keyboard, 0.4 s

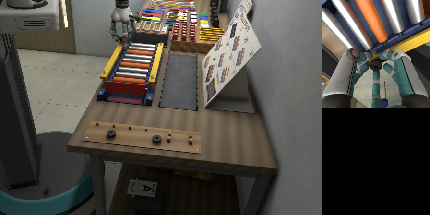R -156 531 1355, 0 100 0, -100 0 -1, 37, tips 0 -27 146, 25 -8 147, 15 21 147, -15 21 147, -25 -8 147. Base. Camera 1425, 3 56 83, 100 -6 0

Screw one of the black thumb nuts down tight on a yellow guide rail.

> q18
